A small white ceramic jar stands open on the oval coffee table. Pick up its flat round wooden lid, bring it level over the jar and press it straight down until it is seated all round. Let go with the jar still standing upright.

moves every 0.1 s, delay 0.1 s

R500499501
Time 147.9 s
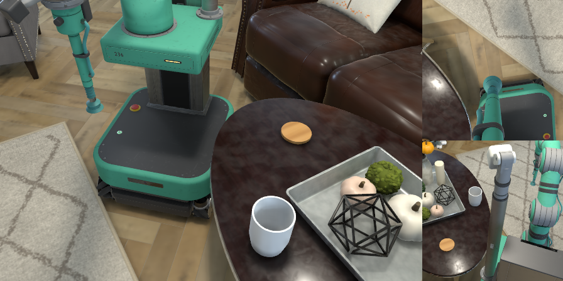C544 R444605381500600500403500522040e448490469

R504501503
R509503506
R519507511
R530512517
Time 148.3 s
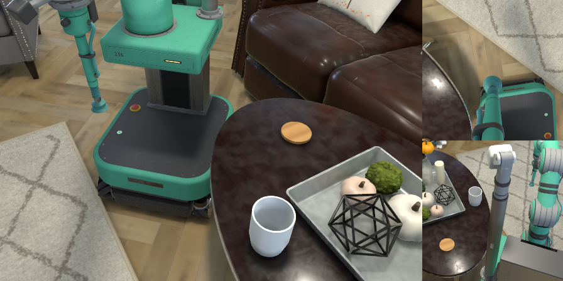C544 R448607384500600500403500522040e450490471

R537515523
R541516525
R543518525
R544519526
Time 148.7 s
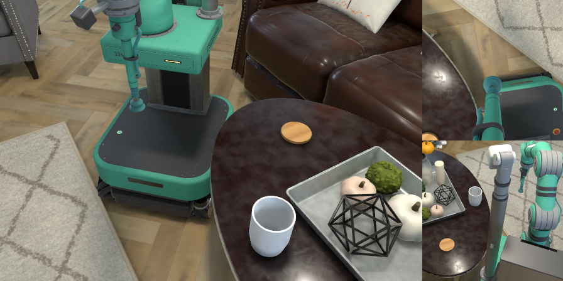C544 R464614393499600500403499522040e454489475

R544518526
R543518526
R543518525
R543519525
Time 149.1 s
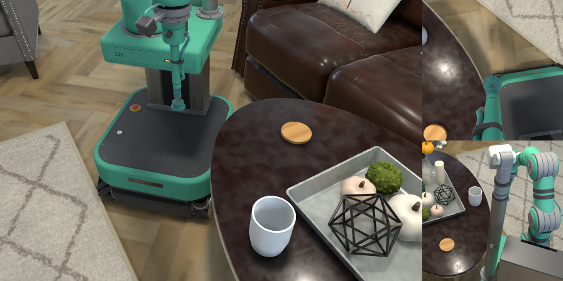C544 R483623404499600500403499522040e459489478

R543519525
R542519525
R542519525
R543520525
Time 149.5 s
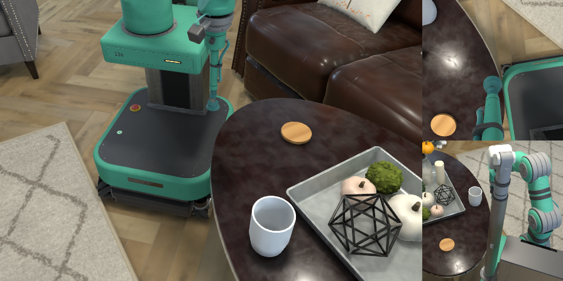C544 R505633417499600500403499522040e468492478

R543520525
R542520525
R542520524
R542521524
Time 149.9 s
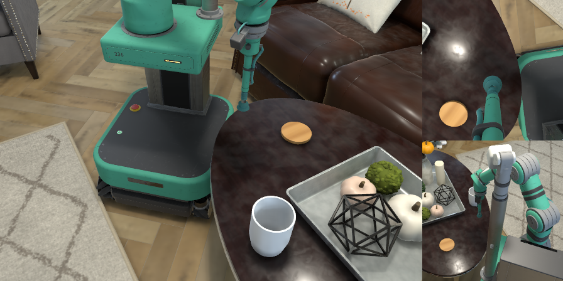C544 R522641427499600500403499523040e476495478

R542522525
R541522524
R541523524
R541524524
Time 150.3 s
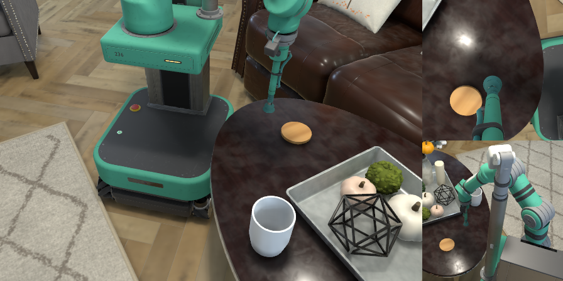C544 R541651438499600500403499523040e489502477

R540525523
R538527523
R535529521
R531529518
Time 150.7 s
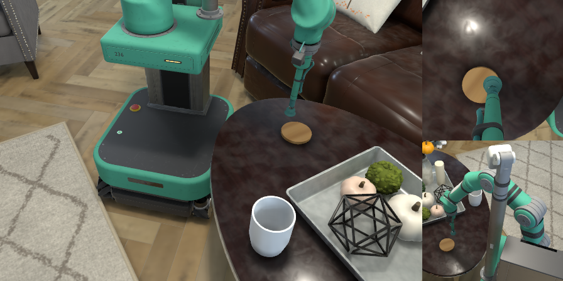C544 R559664449498600500403499522040e504511478

R522525513
R511519507
R504511502
R501504500
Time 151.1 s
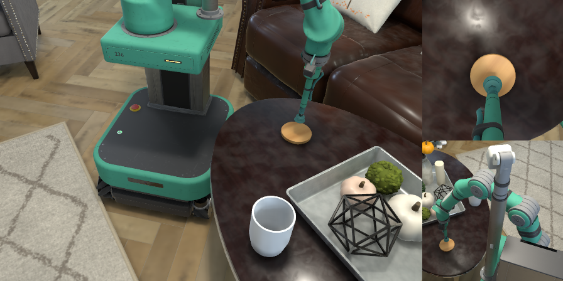C544 R567674454499600500403499523040e514521478

hold
hold
hold
R499499500
hold
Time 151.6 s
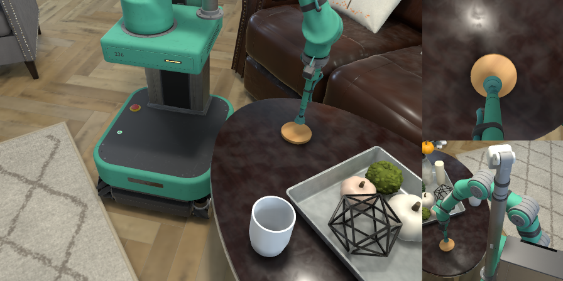C544 R567675454500600500403500522040e514522478

R499498500
hold
R499498500
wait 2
R499504501
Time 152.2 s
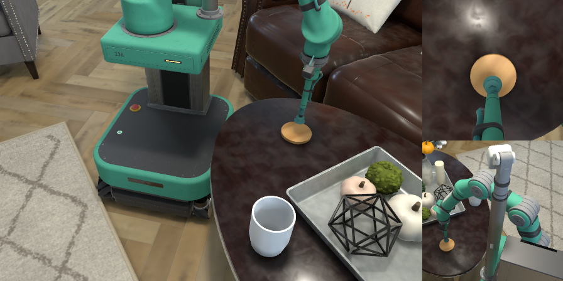C544 R567675454500600500403500522040e514521478

R499510501500500500460
R498517501
R498520501
R499517501
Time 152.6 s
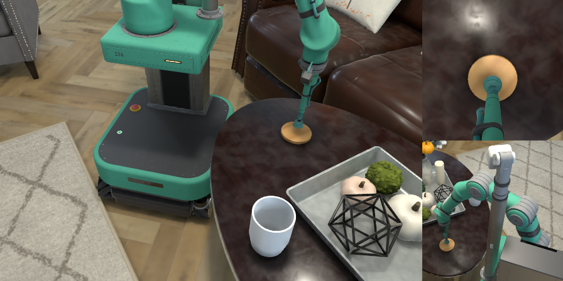C544 R567680454500600500403499522040e516524477

R499512501
R500508500
R500505500
R499502500
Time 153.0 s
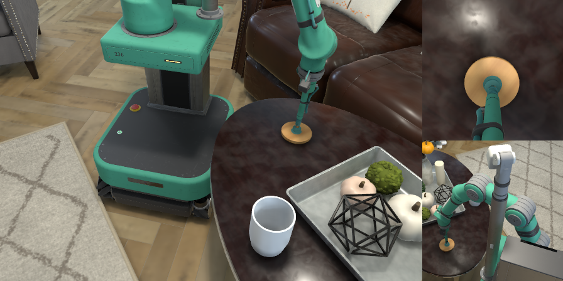C544 R567686454500600500403500523000e518529476

hold
R499501500
hold
R499500500
R499495500
R499487499
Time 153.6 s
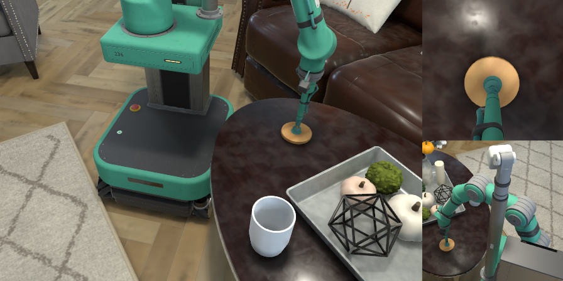C544 R567686454500600500403500523000e518529476

R499473497
R498462494
R495455486
R492454478
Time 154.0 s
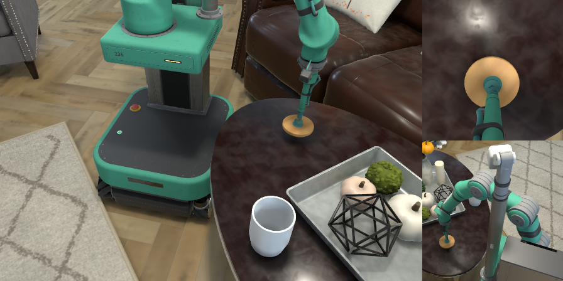C544 R566675453501600500403501522000e514521478

R489457469
R486463463
R484470458
R484475454
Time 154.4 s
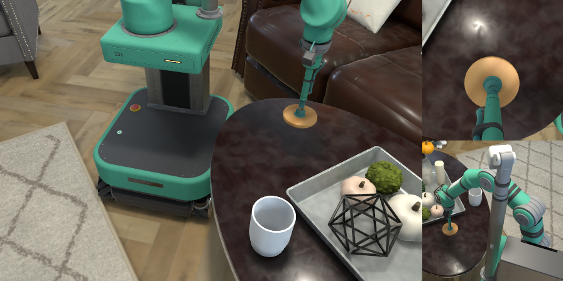C544 R562657440501600500403501522000e504511475

R483481452
R483484450
R482488450
R482490449
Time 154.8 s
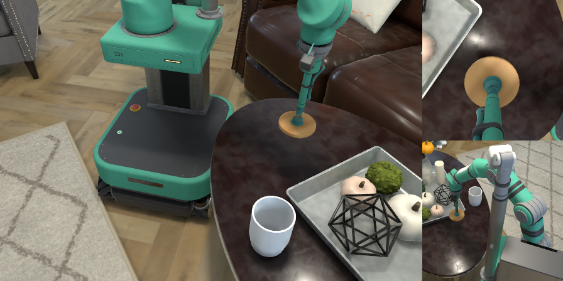C544 R554647419500600501403500522000e498510466

R481493449
R482494449
R483496452
R485498457
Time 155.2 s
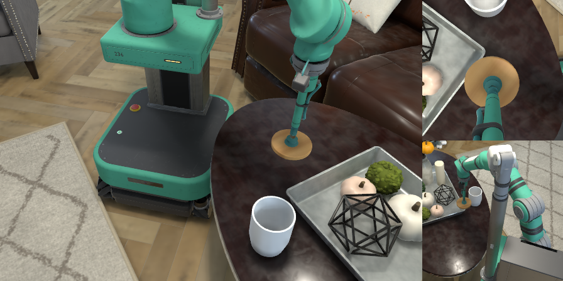C544 R546644396500600501403500523000e495513456

R489499468
R492499480
R496499490
R499500497
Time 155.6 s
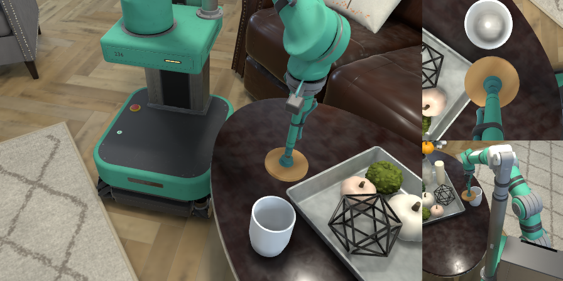C544 R541643381500600500403500522000e493517448

hold
R500499500
R499499499
R498500495
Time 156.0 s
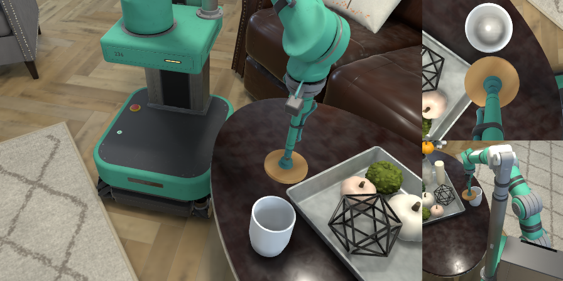C544 R541643381500600500403500522000e493518448

R496500489
R493500481
R490502473
R488504466
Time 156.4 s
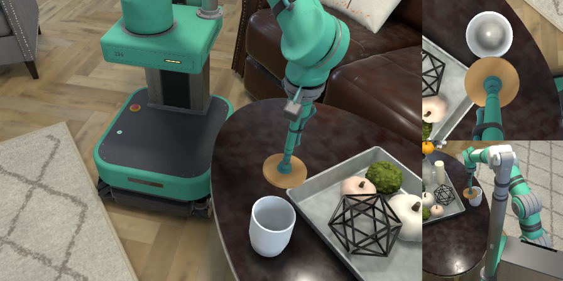C544 R539644376500600500403500522000e493520445

R487507464
R489510469
R492513478
R496512488
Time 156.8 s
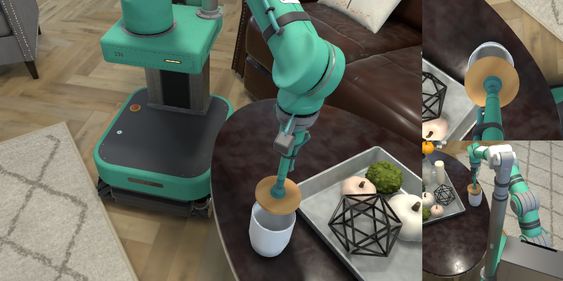C544 R534647361500600501403500523000e492528436

R498510496
R499508499
R500508500
R500507500
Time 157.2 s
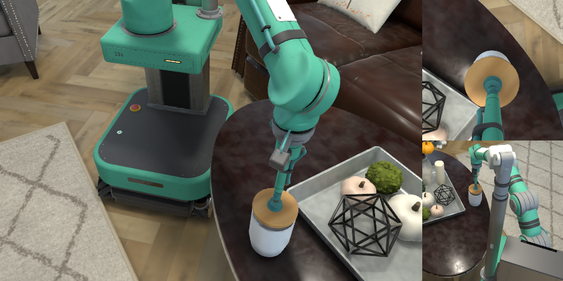C544 R533652358500600500403500522000e492532433

R500505499
R500503499
hold
hold
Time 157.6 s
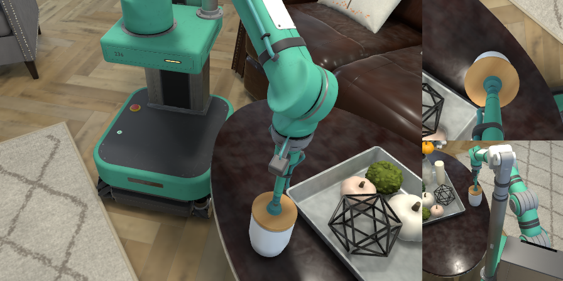C544 R533655358500600500403500522000e492534433

hold
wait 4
R500502500
R500505500
R500506500
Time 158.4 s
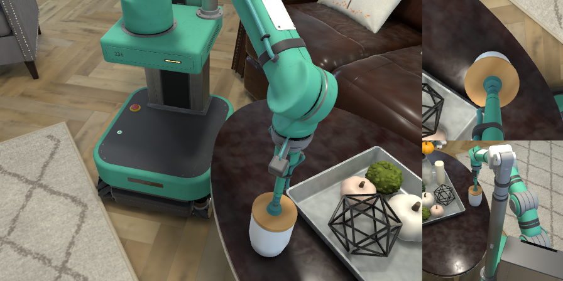C544 R534655358500600500403500522000e492534433

R500506500
R499508500
R499510501
R499511501
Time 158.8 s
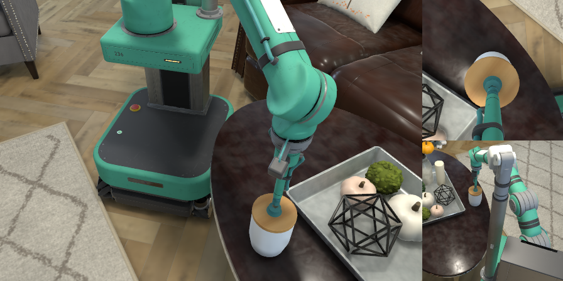C544 R534656358500600500403500523000e492535432

R499511501
R499511501
hold
R499506501
R499502501
R500497500
R500494500
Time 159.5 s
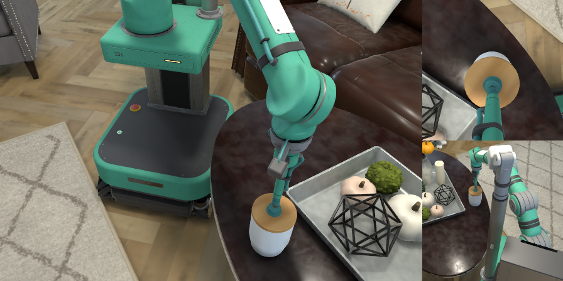C544 R533656358500600500403500522000e492535432

R500493499
hold
hold
hold
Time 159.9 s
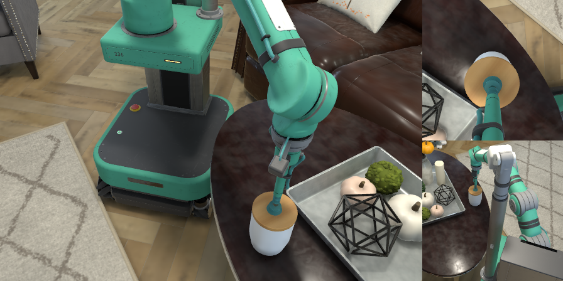C544 R534655358500600500403500522000e492534433

R500501499
R500503499
R500502500
R500500500500500500530
hold
